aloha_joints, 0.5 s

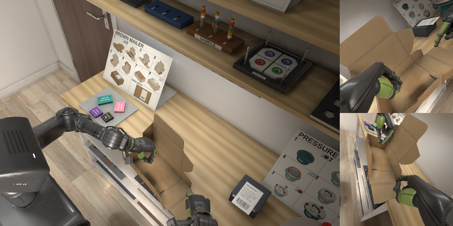R joints 13 70 -19 120 81 -54 -10, 407 -266 863, 2 10 -99, 73 67 9, 0, tips 32 78 94, 29 110 122, 5 40 64, -10 37 59, -22 37 55. L joints 60 27 -68 121 35 -85 64, 437 -2 897, 3 -12 -99, -94 33 -7, 0, tips 15 -41 123, 24 -50 125, 6 -50 125, -10 -41 60, -22 -40 54. Torso joints 378. Base. Camera 73 -474 1876, 47 46 -75, 70 -72 0
[1.042, 0.476, -1.195, 2.114, 0.609, -1.490, 1.110, 0.00, 0.015, -0.041, 0.123, 0.024, -0.050, 0.125, 0.006, -0.050, 0.125, -0.010, -0.041, 0.060, -0.022, -0.040, 0.054, 0.220, 1.230, -0.331, 2.092, 1.412, -0.939, -0.175, 0.00, 0.032, 0.078, 0.094, 0.029, 0.110, 0.122, 0.005, 0.040, 0.064, -0.010, 0.037, 0.059, -0.022, 0.037, 0.055, 0.378, 0.000, 0.000, 0.000]

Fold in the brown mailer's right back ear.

[0.940, 0.500, -1.276, 1.980, 0.501, -1.273, 1.049, 0.00, 0.016, -0.043, 0.122, 0.023, -0.048, 0.124, 0.006, -0.049, 0.125, -0.010, -0.042, 0.061, -0.021, -0.040, 0.055, 0.219, 1.230, -0.331, 2.092, 1.411, -0.938, -0.175, 0.00, 0.032, 0.078, 0.094, 0.029, 0.110, 0.122, 0.005, 0.040, 0.064, -0.010, 0.037, 0.059, -0.022, 0.037, 0.055, 0.378, 0.000, 0.000, 0.000]
